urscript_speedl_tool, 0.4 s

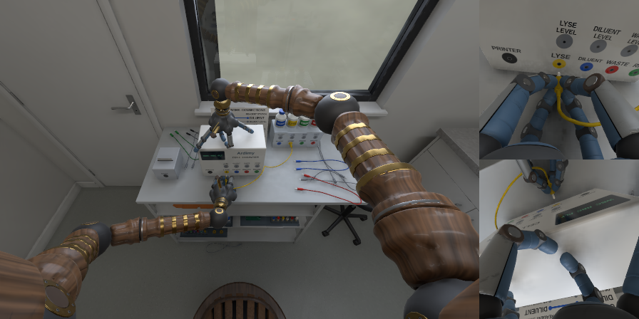R -70 672 662, 0 100 -1, -44 1 90, 13, tips 0 -16 163, 145 0 158, 0 16 163, -146 0 158. L -71 869 570, 5 42 91, 59 -75 31, 9, tips 0 15 179, 16 -1 180, 0 -14 179, -13 1 179. Base. Head 0 50. Camera 1742, 0 77 64, 100 0 0

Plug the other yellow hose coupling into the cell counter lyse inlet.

speedl(in_tool([0.001, -0.001, 0.044, -0.01, -0.01, 0.00]), a=5) # right
rq_move(238) # right
set_thumb([0.000, 0.000, 0.000]) # right
set_index([0.000, 0.000, 0.000]) # right
set_middle([0.000, 0.000, 0.000]) # right
set_ring([0.000, 0.000, 0.000]) # right
speedl(in_tool([0.006, 0.012, 0.026, -0.13, 0.29, 0.27]), a=5) # left
rq_move(255) # left
set_thumb([0.000, 0.000, 0.000]) # left
set_index([0.000, 0.000, 0.000]) # left
set_middle([0.000, 0.000, 0.000]) # left
set_ring([0.000, 0.000, 0.000]) # left
set_base([0.000, 0.000, 0.000])
set_head([0.00, 0.00])
